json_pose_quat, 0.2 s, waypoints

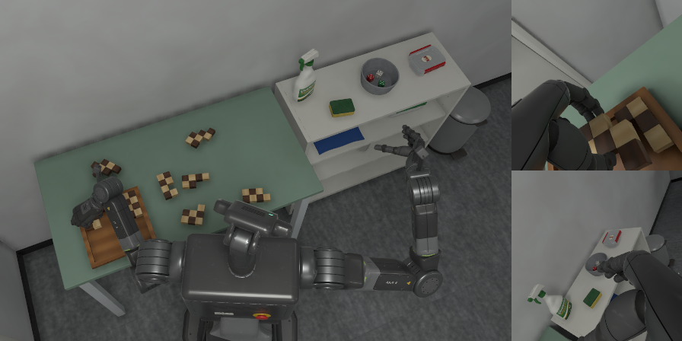R 400 -422 470, 67 60 -44, 63 -77 -9, 96, tips 15 -12 123, 21 106 124, 4 106 125, -13 107 122, -28 104 102. L 253 544 71, -1 2 -100, 41 -91 -2, 46, tips 15 -14 124, 23 -75 126, 7 -76 125, -11 -43 56, -22 -42 51. Base. Camera -327 -10 1661, 45 -1 -89, 4 -100 3
{"right": {"position": [0.400, -0.422, 0.470], "rotation": [0.213, -0.808, -0.261, -0.484], "gripper": 0.096, "thumb": [0.015, -0.012, 0.123], "index": [0.021, 0.106, 0.124], "middle": [0.004, 0.106, 0.125], "ring": [-0.013, 0.107, 0.122], "little": [-0.028, 0.104, 0.102]}, "left": {"position": [0.253, 0.544, 0.071], "rotation": [0.010, -0.978, -0.209, 0.001], "gripper": 0.046, "thumb": [0.015, -0.014, 0.124], "index": [0.023, -0.075, 0.126], "middle": [0.007, -0.076, 0.125], "ring": [-0.011, -0.043, 0.056], "little": [-0.022, -0.042, 0.051]}, "base": [0.000, 0.000, 0.000]}

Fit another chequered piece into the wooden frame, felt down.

{"left": {"position": [0.248, 0.552, 0.061], "rotation": [0.011, -0.973, -0.229, 0.005], "gripper": 0.031, "thumb": [0.016, -0.033, 0.122], "index": [0.023, -0.066, 0.124], "middle": [0.006, -0.067, 0.123]}}
